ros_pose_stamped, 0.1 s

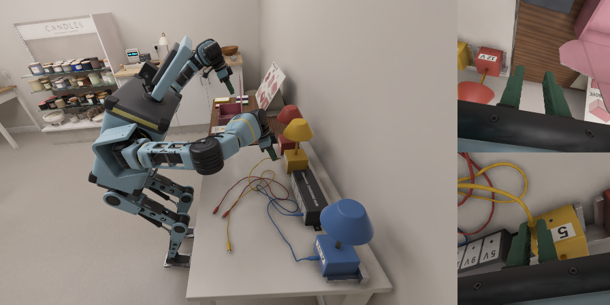R 649 -140 887, 36 -9 -93, 22 98 -1, 11. L 482 170 1102, 35 1 -93, 0 100 1, 26. Base. Camera 488 -927 1484, -4 82 -57, 100 -1 -9
right_pose: {position: {x: 0.6488, y: -0.1404, z: 0.8868}, orientation: {x: 0.108, y: 0.976, z: -0.025, w: 0.188}}
right_gripper: {position: 0.0107}
left_pose: {position: {x: 0.4823, y: 0.1705, z: 1.1024}, orientation: {x: 0.002, y: 0.984, z: 0.003, w: 0.180}}
left_gripper: {position: 0.0259}
base: {forward: 0.0000, left: 0.0000, turn_left: 0.000}

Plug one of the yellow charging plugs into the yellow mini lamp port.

right_pose: {position: {x: 0.6518, y: -0.1364, z: 0.8703}, orientation: {x: 0.072, y: 0.979, z: -0.018, w: 0.189}}
right_gripper: {position: 0.0001}
left_pose: {position: {x: 0.4823, y: 0.1704, z: 1.1024}, orientation: {x: 0.002, y: 0.984, z: 0.003, w: 0.180}}
base: {forward: 0.0000, left: -0.0002, turn_left: 0.000}
